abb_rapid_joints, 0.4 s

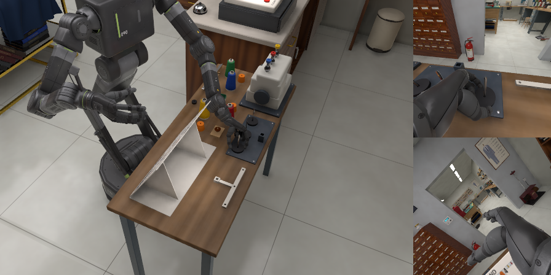R joints 12 49 19 109 -94 44 -121, 502 -353 487, 46 88 -7, 89 -46 6, 96, tips 15 -12 123, 21 106 124, 4 106 125, -13 107 122, -28 104 102. L joints 46 12 -70 52 -1 -43 124, 635 76 22, 39 -43 -81, -75 -67 0, 34, tips 16 -13 124, 15 -79 125, 6 -45 63, -10 -43 56, -22 -42 51. Torso joints 385. Base. Camera 1235 -917 1240, -43 55 -71, 77 64 3
T_ROB_R: MoveAbsJ [12.1,48.6,18.7,108.7,-93.9,44.3,-121.0], vmax, fine, tool0;
T_ROB_R: g_MoveTo 96.0;
T_ROB_R: Set_thumb [14.9,-12.0,123.1];
T_ROB_R: Set_index [21.1,105.7,124.2];
T_ROB_R: Set_middle [3.9,106.3,125.3];
T_ROB_R: Set_ring [-12.5,106.7,121.6];
T_ROB_R: Set_little [-28.1,104.4,102.2];
T_ROB_L: MoveAbsJ [45.6,11.6,-69.8,52.4,-0.9,-43.1,123.5], vmax, fine, tool0;
T_ROB_L: g_MoveTo 33.9;
T_ROB_L: Set_thumb [15.9,-13.2,124.1];
T_ROB_L: Set_index [15.1,-79.3,125.3];
T_ROB_L: Set_middle [6.1,-44.9,62.8];
T_ROB_L: Set_ring [-10.1,-43.1,55.5];
T_ROB_L: Set_little [-21.9,-42.1,50.8];
Set_torso [385.4];
Set_base [0.0,0.0,0.0];

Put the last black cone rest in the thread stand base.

T_ROB_R: MoveAbsJ [12.1,48.6,18.6,108.7,-93.9,44.3,-121.0], vmax, fine, tool0;
T_ROB_L: MoveAbsJ [45.6,11.5,-69.8,52.3,-0.9,-43.1,123.5], vmax, fine, tool0;
T_ROB_L: g_MoveTo 40.6;
T_ROB_L: Set_thumb [15.7,-7.6,124.2];
T_ROB_L: Set_index [15.2,-84.9,125.4];
T_ROB_L: Set_middle [6.1,-44.9,63.8];
T_ROB_L: Set_ring [-10.2,-43.4,55.3];
T_ROB_L: Set_little [-21.2,-41.3,51.5];
Set_base [-0.1,0.0,0.0];
